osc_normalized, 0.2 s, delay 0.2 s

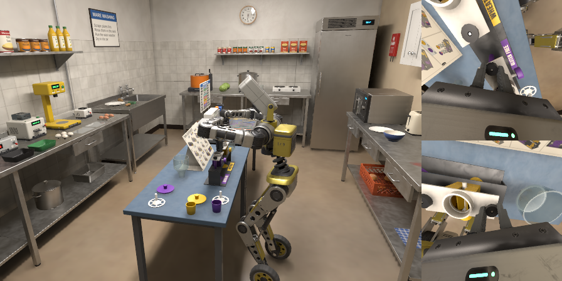R 418 -153 193, -1 0 -100, 58 -81 -1, 25. L 367 51 192, 0 -1 -100, -89 46 0, 25. Base. Camera -425 1694 875, 44 -84 -32, -89 -46 -2

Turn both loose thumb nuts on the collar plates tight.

[-0.001, 0.004, 0.001, -0.001, 0.001, -0.638, 0.99, 0.001, -0.003, -0.001, -0.001, -0.003, -0.708, 1.00, 0.000, 0.000, 0.000]
